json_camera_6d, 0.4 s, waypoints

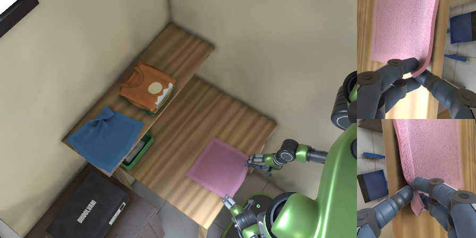R 342 212 1735, -76 14 64, -55 -66 -51, 0, tips 0 -10 146, 12 4 147, -12 5 149. L 221 371 1662, -38 -35 86, 55 66 51, 0, tips 0 6 145, 12 -6 147, -12 -1 145. Base. Camera 2493, -4 -44 -90
{"right": {"position": [0.342, 0.212, 1.735], "rotation": [-0.352, 0.738, -0.576, -0.552, -0.661, -0.509], "gripper": 0.000, "thumb": [0.000, -0.010, 0.146], "index": [0.012, 0.004, 0.147], "middle": [-0.012, 0.005, 0.149]}, "left": {"position": [0.221, 0.371, 1.662], "rotation": [0.742, -0.668, 0.060, 0.552, 0.658, 0.512], "gripper": 0.000, "thumb": [0.000, 0.006, 0.145], "index": [0.012, -0.006, 0.147], "middle": [-0.012, -0.001, 0.145]}, "base": [0.000, 0.000, 0.000]}

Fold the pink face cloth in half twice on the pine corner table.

{"right": {"position": [0.349, 0.218, 1.737], "rotation": [-0.352, 0.737, -0.576, -0.553, -0.661, -0.507], "gripper": 0.000, "thumb": [0.000, 0.006, 0.139], "index": [0.012, -0.006, 0.142], "middle": [-0.012, -0.010, 0.142]}, "left": {"position": [0.228, 0.377, 1.663], "rotation": [0.741, -0.668, 0.063, 0.555, 0.663, 0.503], "gripper": 0.000, "thumb": [0.000, -0.009, 0.138], "index": [0.012, 0.006, 0.142], "middle": [-0.012, 0.008, 0.141]}, "base": [0.000, 0.000, 0.000]}
